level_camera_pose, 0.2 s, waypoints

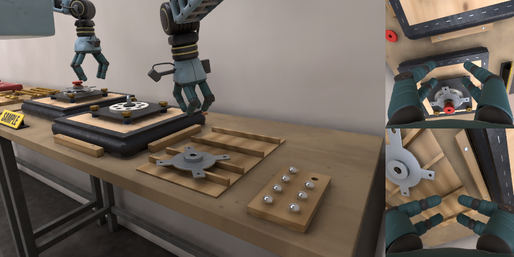R 1 167 648, 13 99 6, -36 -1 93, 24, tips 19 -20 109, 19 20 109, -19 19 109, -19 -19 109. L -365 104 1003, 0 100 0, -75 0 -66, 49, tips 18 33 131, 19 -33 131, -19 -33 131, -19 33 131. Base. Camera 255, -1 30 95, 100 3 0
R500542412513599506464499593024t500500500i500500500m500500500r500500500 L409526501500600500425500434049t500500500i500500500m500500500r500500500 B500500500

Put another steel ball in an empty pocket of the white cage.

R513543398513599507452500588024 Lm500500501
